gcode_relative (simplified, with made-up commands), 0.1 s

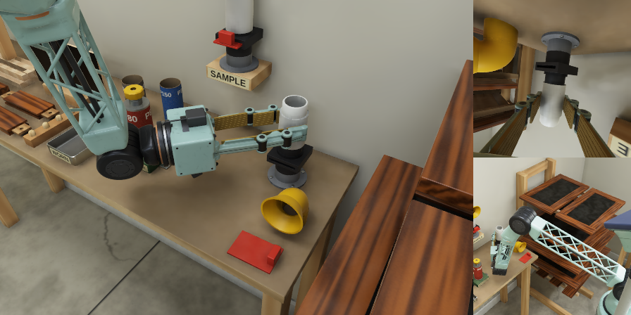R 1012 -22 967, 71 -70 2, 70 71 1, 55. Camera 432 -264 1409, 64 41 -65, 54 -84 0

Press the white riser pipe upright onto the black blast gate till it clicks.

G91 G1 X0.1 Y-0.1 Z-2.2 A0.0 B0.0 C0.0 S45.7
